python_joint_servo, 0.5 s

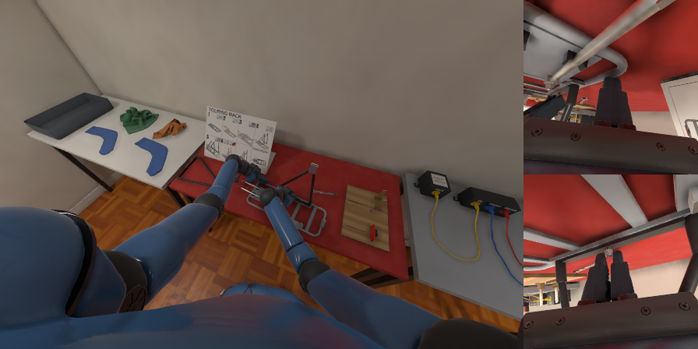R joints -34 19 72 -47 -81 80, 594 -66 39, 55 -51 -67, 68 73 0, 9. L joints 3 40 38 46 -75 -94, 668 89 28, 13 -69 -71, 98 18 0, 0. Torso joints 645. Base. Camera 102 13 805, 61 10 -78, 17 -99 0
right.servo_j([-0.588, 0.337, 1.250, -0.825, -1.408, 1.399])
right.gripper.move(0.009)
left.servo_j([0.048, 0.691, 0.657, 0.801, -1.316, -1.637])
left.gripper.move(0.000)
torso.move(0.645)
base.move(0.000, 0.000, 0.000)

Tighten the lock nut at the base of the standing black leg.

right.servo_j([-0.588, 0.342, 1.238, -0.828, -1.411, 1.411])
right.gripper.move(0.024)
left.servo_j([0.046, 0.701, 0.623, 0.796, -1.296, -1.648])
